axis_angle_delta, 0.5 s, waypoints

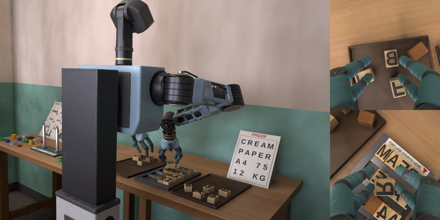R 404 25 77, 36 18 -91, 63 -77 9, 35, tips 19 -26 131, 19 26 131, -19 26 131, -19 -27 131. L 476 245 65, 40 -9 -91, -21 -98 0, 47, tips 19 32 131, 19 -31 131, -19 -32 131, -19 32 131. Base. Camera -718 -772 484, 79 60 -12, 60 -80 4

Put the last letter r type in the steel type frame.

right position: -1.1 5.9 -0.8; rotation: 0.00 -0.01 1.00 50.2; gripper: 3.5; thumb: 0.0 0.0 0.0; index: 0.0 0.0 0.0; middle: 0.0 -0.3 -0.1; ring: 0.0 0.4 -0.1
left position: 0.2 5.4 -0.8; rotation: 0.01 0.01 1.00 19.9; gripper: 4.7; thumb: 0.0 0.0 0.0; index: 0.0 -0.1 0.0; middle: 0.0 0.0 0.0; ring: 0.0 0.0 0.0
base: 0.0 0.0 0.0
